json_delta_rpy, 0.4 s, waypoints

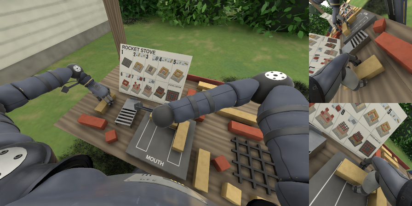R 391 18 861, 0 0 -100, 98 -18 0, 59, tips 15 9 124, 24 82 126, 7 82 126, -10 42 57, -21 41 52. L 441 394 828, 0 0 -100, 13 99 0, 41, tips 14 -19 124, 23 -75 125, 6 -76 125, -10 -40 61, -21 -39 56. Base. Camera 122 15 1338, 59 12 -80, 21 -98 0

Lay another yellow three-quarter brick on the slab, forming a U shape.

{"right": {"position": {"x": 0.8, "y": -0.3, "z": 10.5}, "grip": 0.64, "thumb": {"thumb_x": 0.0, "thumb_y": -0.4, "thumb_z": -0.1}, "index": {"index_x": 0.0, "index_y": 3.4, "index_z": -0.1}, "middle": {"middle_x": -0.5, "middle_y": 3.0, "middle_z": -0.1}, "ring": {"ring_x": -0.1, "ring_y": -1.2, "ring_z": 5.8}, "little": {"little_x": 0.5, "little_y": -1.5, "little_z": 5.5}}, "left": {"position": {"x": 0.6, "y": 1.0, "z": 11.4}, "rotation": {"roll": 0.1, "pitch": 0.0, "yaw": 0.1}, "grip": 0.28, "thumb": {"thumb_x": 4.5, "thumb_y": -41.6, "thumb_z": -16.7}, "index": {"index_x": -2.1, "index_y": 24.6, "index_z": -6.9}, "middle": {"middle_x": -0.6, "middle_y": 24.5, "middle_z": -8.9}, "ring": {"ring_x": 0.0, "ring_y": -0.4, "ring_z": -3.4}, "little": {"little_x": -0.2, "little_y": -0.4, "little_z": -2.3}}}
